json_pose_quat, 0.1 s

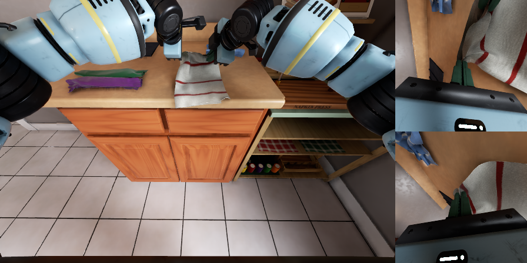R 771 -46 971, 68 37 -63, -68 0 -73, 2. L 782 70 982, 76 -4 -65, -65 2 -76, 2. Base. Head 0 49. Camera 236 0 1156, 66 0 -75, 0 -100 0
{"right": {"position": [0.771, -0.046, 0.971], "rotation": [0.400, -0.688, 0.584, -0.156], "gripper": 0.002}, "left": {"position": [0.782, 0.070, 0.982], "rotation": [0.285, -0.629, 0.657, -0.303], "gripper": 0.002}, "base": [0.000, 0.000, 0.000], "head": [0.001, 0.848]}

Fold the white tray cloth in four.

{"right": {"position": [0.762, -0.046, 0.978], "rotation": [0.408, -0.687, 0.579, -0.165], "gripper": 0.005}, "left": {"position": [0.771, 0.069, 0.993], "rotation": [0.295, -0.624, 0.652, -0.313], "gripper": 0.000}, "head": [0.003, 0.848]}
